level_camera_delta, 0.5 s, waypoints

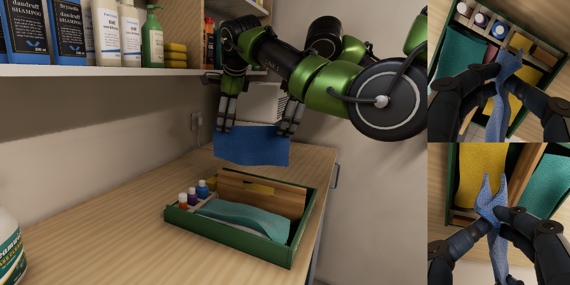R 191 150 655, -23 97 1, -11 -1 -99, 0, tips 0 -14 145, 12 1 146, -12 4 147. L 32 146 672, -15 99 0, 11 2 99, 0, tips 0 12 145, 12 -5 147, -12 -6 145. Base. Camera 386, 1 27 96, 100 -2 0

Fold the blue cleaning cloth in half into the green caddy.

R526514514496529507499t500512495i500492496m500489495 L536513555497529508499t500488494i500511495m500506497 B500500500
